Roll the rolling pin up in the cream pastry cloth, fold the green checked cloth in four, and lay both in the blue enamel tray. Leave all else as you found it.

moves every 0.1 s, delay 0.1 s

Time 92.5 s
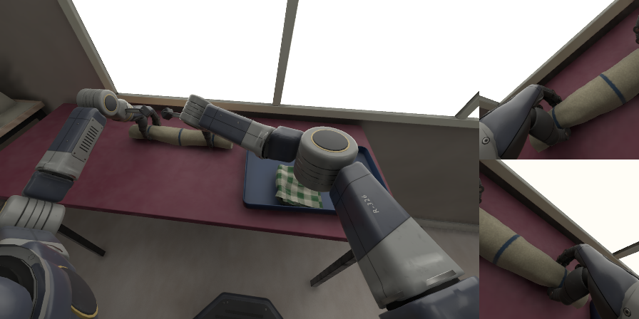C549 R476620381501600507516493598044t515515625i524574626m507574626r490540566l479539560e538567307 L419620390501600507484507402045t515486625i524426626m507426626r490460567l479461560e397593288

Ri500491499m500493499 Li499503499m500507499
Rt500502499i500496499 Lt500498500m500507499
Rt500502500m500494500
Rm500494500 Lt500492499i500506499m500504498r500500499
Rt500503500m500494500 Lt501484498i500508498m499507497r500500497l500500498
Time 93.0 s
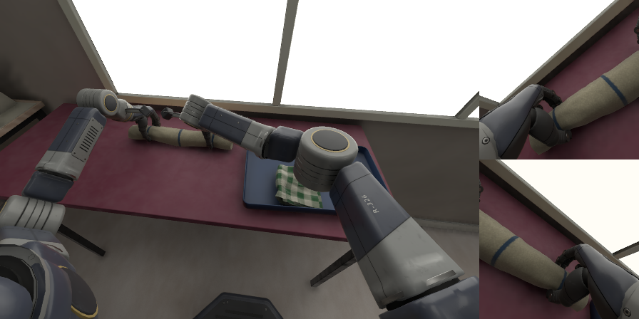C549 R476620381501600507516493598044t515510625i524570626m507569626r490540566l479539560e538567307 L419620390501600506484507402044t515489625i524430626m507429626r490460566l479461559e397593288

Rt500509499i499496499m499496498 Lt501478497i499511498m499509497
Rt500516499i499493499m499493497r500500497l500500497 L501499499t501479497r500500497l501500497
Rt501522497i499490498m499491496l501500497 Lr500500497
Rr500500497 L501498499l501499497
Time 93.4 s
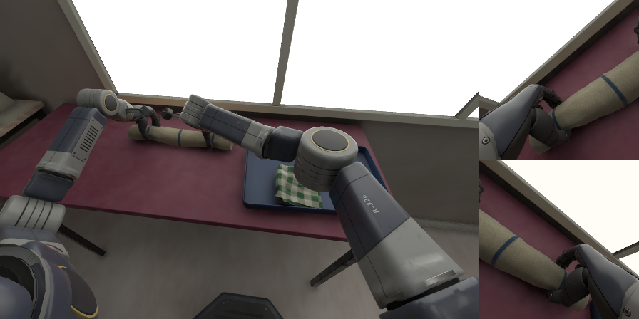C549 R476620381501600507516493598043t515511624i524569626m506570626r490540564l478539557e538567307 L419620390501600506484507402043t515488625i524430626m506429625r491460563l479461557e397593288

R501496499m500490496r500500497l501501498 L501495499m500510497r500500497
R501490499t501521497l501501498 L501490499r500500497l500500498e498493502
R502482498r500500497l500500498 L501481498t501479497l500500498e497489503
R502475497r500500497l500500498 L502474497r499500497l500500498e497487505
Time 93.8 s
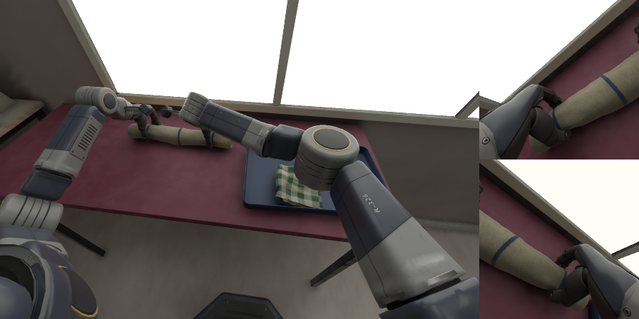C549 R476617380501600507516493598043t515512624i524569626m507570626r490540561l479540555e538565307 L419617390501600506484507402043t515488625i524430626m506429625r491460560l479460554e396591288

R505471495l500500498 L505471495l500499498e497487505
R508471494r500501497l500501498 L508471494r499499498e498488505
R509477494l500501498 L509477494i499511497l500499499e499491504
R507486494 L507485494l500499499e499494502
